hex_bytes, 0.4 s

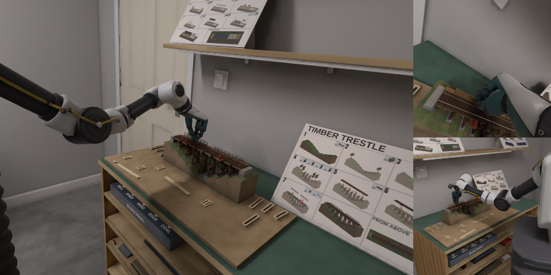R -16 318 939, 9 99 6, 79 -11 60, 0, tips 15 41 125, 24 51 126, 7 54 126, -10 42 58, -22 41 52. Base. Camera 462, 3 32 95, 100 -9 0

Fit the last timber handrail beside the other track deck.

8027FC829800800800FFF800800800800800800800800800800800800800800800800800800
